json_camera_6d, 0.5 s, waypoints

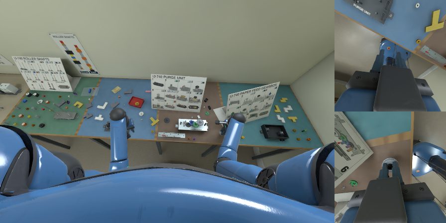R 419 155 915, 0 50 87, -5 87 -50, 15. L -249 128 810, 0 49 87, 97 -22 13, 33. Base. Camera 1726, 0 -50 -87
{"right": {"position": [0.419, 0.155, 0.915], "rotation": [0.999, 0.045, -0.028, -0.054, 0.867, -0.496], "gripper": 0.015}, "left": {"position": [-0.249, 0.128, 0.810], "rotation": [-0.254, -0.841, 0.478, 0.967, -0.220, 0.126], "gripper": 0.033}, "base": [0.000, 0.000, 0.000]}

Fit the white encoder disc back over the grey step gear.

{"right": {"position": [0.365, 0.099, 0.863], "rotation": [0.998, 0.058, -0.033, -0.066, 0.868, -0.492], "gripper": 0.000}, "left": {"position": [-0.249, 0.128, 0.809], "rotation": [-0.254, -0.841, 0.478, 0.967, -0.220, 0.126], "gripper": 0.034}, "base": [0.000, 0.000, 0.000]}
